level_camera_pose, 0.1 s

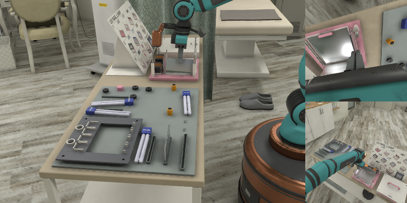R 95 520 1305, -8 100 1, -14 0 -99, 3. Camera 610, -2 48 87, 100 5 0
R524630576492600501486500401003

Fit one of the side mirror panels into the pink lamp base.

R524631577492600501486500401000
